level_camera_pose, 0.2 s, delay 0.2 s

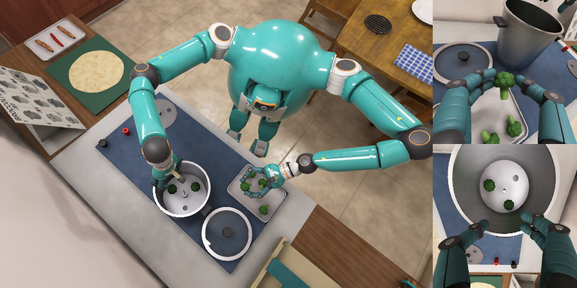R -127 802 221, 1 100 -2, -59 -1 -81, 54, tips 0 -36 145, 12 34 147, -12 34 147. L 150 878 207, -81 55 -21, -39 -22 89, 33, tips 0 25 145, 12 -23 146, -12 -26 147. Base. Camera 1028, 4 92 40, 100 -4 0
R468700305501600498441499419054t500500500i500500500m500500500 L538719302419555479461478589033t500500500i500500500m500500500 B500500500

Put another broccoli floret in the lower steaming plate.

R478695310520598492415513448054t500501501 L528712310405530507502481598018t500492498i500504499m500509498
